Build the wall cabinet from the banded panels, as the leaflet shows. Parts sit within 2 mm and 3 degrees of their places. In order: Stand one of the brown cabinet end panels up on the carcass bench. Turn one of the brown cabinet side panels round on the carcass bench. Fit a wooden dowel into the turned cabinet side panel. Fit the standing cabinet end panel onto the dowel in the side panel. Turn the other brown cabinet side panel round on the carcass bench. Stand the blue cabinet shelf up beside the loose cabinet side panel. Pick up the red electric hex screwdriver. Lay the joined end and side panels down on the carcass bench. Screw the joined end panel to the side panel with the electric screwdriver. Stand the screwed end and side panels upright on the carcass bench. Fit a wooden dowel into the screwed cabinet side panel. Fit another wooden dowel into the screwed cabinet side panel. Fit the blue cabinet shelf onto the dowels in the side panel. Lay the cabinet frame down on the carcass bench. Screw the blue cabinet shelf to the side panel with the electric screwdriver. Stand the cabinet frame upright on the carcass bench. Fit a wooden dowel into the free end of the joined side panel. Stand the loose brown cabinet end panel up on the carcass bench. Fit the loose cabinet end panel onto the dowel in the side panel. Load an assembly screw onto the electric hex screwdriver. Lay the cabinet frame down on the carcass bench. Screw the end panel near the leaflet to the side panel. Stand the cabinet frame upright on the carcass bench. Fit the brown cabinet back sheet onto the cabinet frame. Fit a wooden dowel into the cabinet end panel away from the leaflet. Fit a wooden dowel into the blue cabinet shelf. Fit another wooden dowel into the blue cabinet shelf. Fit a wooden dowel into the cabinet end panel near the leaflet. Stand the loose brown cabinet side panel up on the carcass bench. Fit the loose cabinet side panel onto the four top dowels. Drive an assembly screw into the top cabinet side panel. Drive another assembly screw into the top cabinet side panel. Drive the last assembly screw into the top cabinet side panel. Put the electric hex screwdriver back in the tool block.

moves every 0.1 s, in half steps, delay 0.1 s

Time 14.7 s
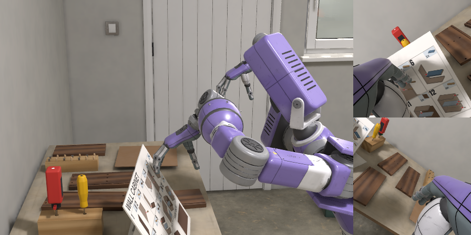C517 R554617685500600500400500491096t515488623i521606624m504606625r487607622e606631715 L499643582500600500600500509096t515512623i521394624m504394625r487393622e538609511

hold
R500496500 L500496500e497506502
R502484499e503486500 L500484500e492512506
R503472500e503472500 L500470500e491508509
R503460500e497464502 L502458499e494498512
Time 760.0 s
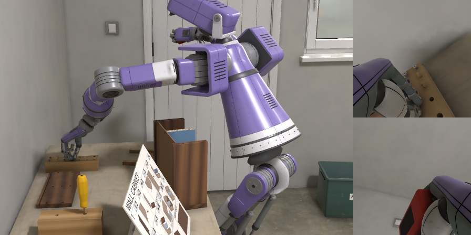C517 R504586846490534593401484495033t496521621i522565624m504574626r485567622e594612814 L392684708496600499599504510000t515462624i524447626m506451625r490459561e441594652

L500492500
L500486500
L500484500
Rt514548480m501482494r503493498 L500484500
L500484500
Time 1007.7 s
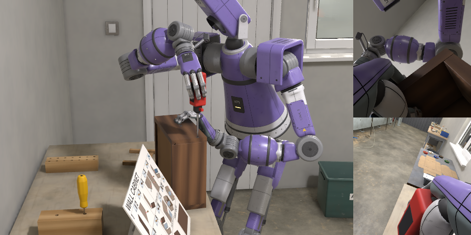C517 R518597625523597494503493400033t500520622i525564624m506573626r487566621e458589698 L500637667403500475501600495010t515466624i520441625m504442625r487442622e620659662

R501468498
R498472499496500499500
R498484499
R499494502t516550478i498474489
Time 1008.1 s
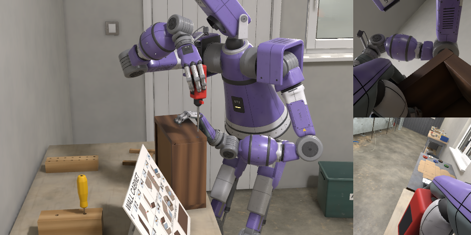C517 R518591625524597492504490401034t500520622i522565624m506573626r486566621e458586697 L500637667403500475501600495010t516466624i520441625m504442625r487442622e619659663

R499498502
Rt515550478i495476490r502494498
Rt514550478i489481492r501498500
hold
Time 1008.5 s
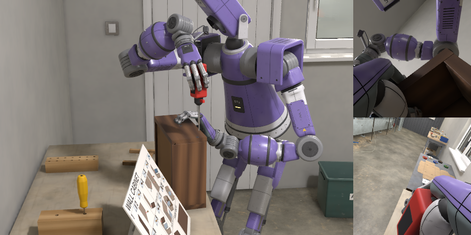C517 R518590625524597491503490401032t499521622i529563624m507573626r487564621e458586697 L500637667403500475501600495010t516466624i520441625m504442625r487442622e619659663

R498500499i494477490r502497499
Ri496475489
R498500499t515549479r503494499
R498500499r503493498
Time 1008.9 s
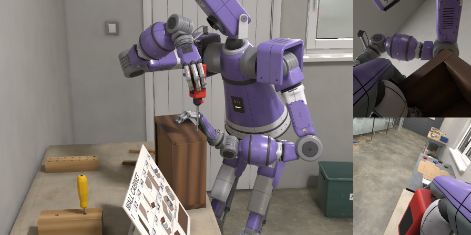C517 R518591625524597491503490401033t497521621i520566624m506573626r485566621e458586697 L500637667403500475501600495010t516466624i520441625m504442625r487442622e619659663

hold
hold
Rt515549479 Lt501480493i500511496m500507497r500502499
Lt499500500i500501500m500501500r500501500
Rt514549479i502472488 Lt500501500i500499500m500499500r500499500
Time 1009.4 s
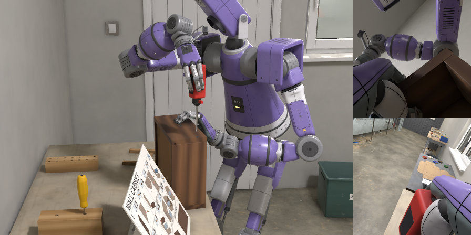C517 R518591625524597491503490401033t496521621i518566624m505573626r484566621e458586697 L500637667403500475501600495010t515466624i520441625m504441625r487442622e619659663

Lt500501500i500499500m500498500r500498500
Lt500501500i500498500m500498500r500497500
Rt513548479i499475488 Lt500502500i500498500m500498500r500497500
Lt500508500i500491500m500492500r500491500
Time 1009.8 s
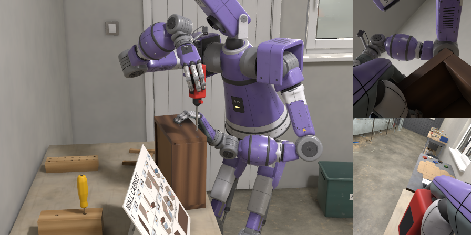C517 R518591625524597491503490401032t496522621i523565624m506573626r486566621e458586697 L500637667403500475501600495015t515469624i520438625m504439626r487439622e619659663

Ri495478490 Lt500509500i501489500m500490500r500489500
Ri490486495 Li501493500
Rt514547480i491484494 Li501498500
Ri495479491 Lr500499499
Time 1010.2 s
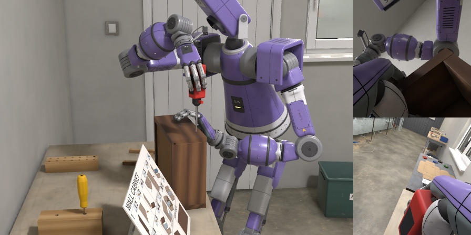C517 R518591625524597491503490401031t495522620i525563624m506574626r485567622e458586697 L500637667403500475501600495034t515477624i521428625m504429626r487428622e619659663

hold
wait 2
R501478502500496500500 L523500507
R496458505500494500500 L547500512
R468464515501498502500 L568500518
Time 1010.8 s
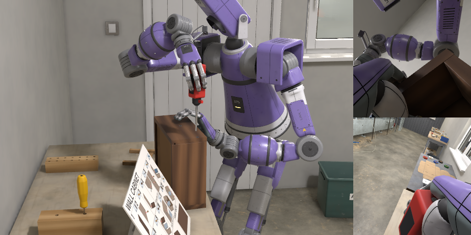C517 R518589625524597492505490401031t494522620i526563624m506573626r485567622e458585697 L501637667403500475501600495034t515478624i521429625m504428626r487428621e621658663

R433482528502504501500 L580502520e571464501
R410498534501508498500 L584512506501496498500e575456502
R405510536500510500500 L579522486501490498500
R405514536502512501500 L568536456501482496500
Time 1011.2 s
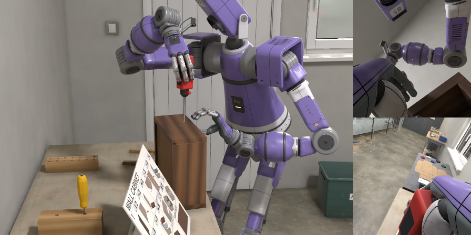C517 R506585630524597492503491400031t494522620i526563624m506573626r485567622e453584705 L518638670404501474502600496034t515478624i521429625m504428626r487428621e636650662

R405512536502512499500 L554548433502476492500
R403514538502512499500e472512573 L548556423503474490500
R403514538502512501500 L547558420503472490500
R404512536502512501500 L548556418502472492500
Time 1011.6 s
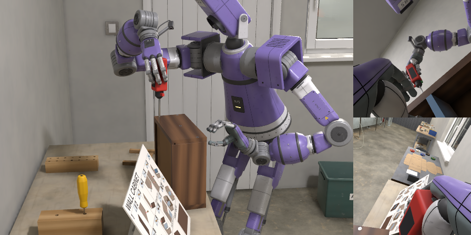C517 R485588638524597490494492401031t494522620i526563624m506573626r485567622e446589720 L531647657409506459508600498034t515478624i521429625m504428626r487428621e645643660

R404512536502512499500 L548556416502472492500
R406514534502512499500 L547556420503472490500e509494511
R405514536502512501500 L547556420503470490500
R405512538502512501500 L548558418503470490500
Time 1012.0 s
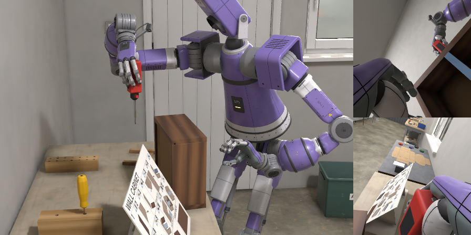C517 R463591646524596490485493401031t494522620i526563624m506573626r485567622e443592733 L542660639419512443514599502034t515478624i521429625m504428626r487428621e648640661

R405514536502512501500 L548558418505472491500
R405514536502512501500 L548556418505472491500
R405514536502512499500 L545554420503472490500
R405512536501512498500 L544554423503474490500
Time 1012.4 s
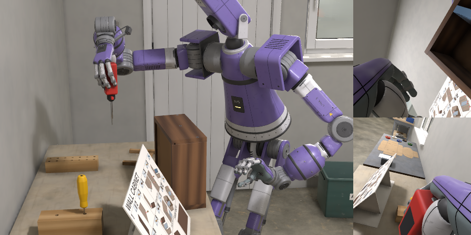C517 R442595654523597489476494403031t494522620i526563624m506573626r485567622e443593743 L553672621433519428520598508034t515478624i521429625m504428626r487428621e648641661

R408512535500510500500 L540548431502476492500
R404512536502512501500i494478490r504491498e501492517 L531538445502480494500
R405512536502512501500 L521524465503486497500
R412512534502512501500 L509512484
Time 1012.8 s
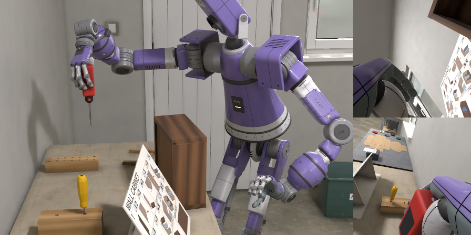C517 R421598662524596487467496406031t494522620i524563624m506573626r485567622e443593748 L562683606448523418523596512034t515478624i521429625m504428626r487428621e645644662

R422512531502510501500 L503504497501498498500
R441506522502508501500
R461504513 L500500500
R483502507
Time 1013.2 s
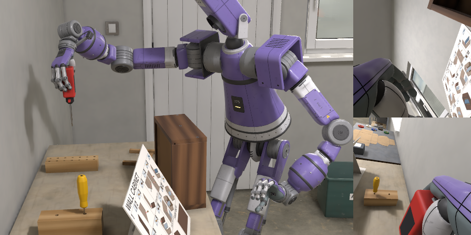C517 R404601668524596486460497408032t494522620i521564624m506573626r485567622e443591746 L564684604450524417524596514034t515478624i521429625m504428626r487428621e644644662

R495498503499502502500
hold
hold
hold
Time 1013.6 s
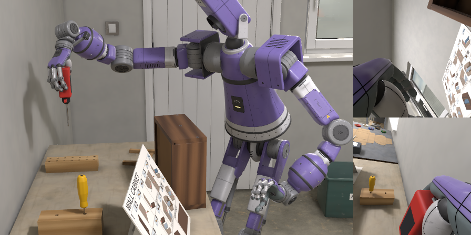C517 R402601669523596486459496409032t494522620i521564624m506573626r485567622e443591746 L563684604450525417524596514034t515478624i521429625m504428626r487428621e644644662

hold
R502498501
hold
R502496501
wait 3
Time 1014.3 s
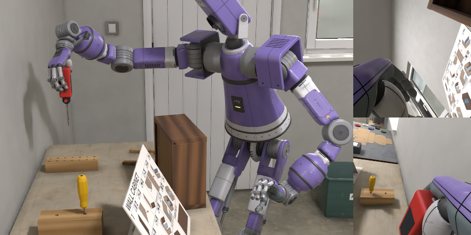C517 R402601669523596486459496409032t494522620i521564624m506573626r485567622e443591746 L563684604450525417524596514034t515478624i521429625m504428626r487428621e644644662

Rt514547481i499476489m499481493 B501501500
B504504500
R501498498 B509509500
B515514500
B519518499
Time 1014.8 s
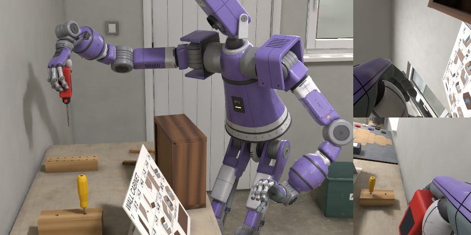C517 R402601667523596486459496409031t494522620i524563624m506573626r485567622e443591744 L564684602450524417524596514034t515478624i521429625m504428626r487428621e644644659

B524522499
B528526500
B530529500
B532532499
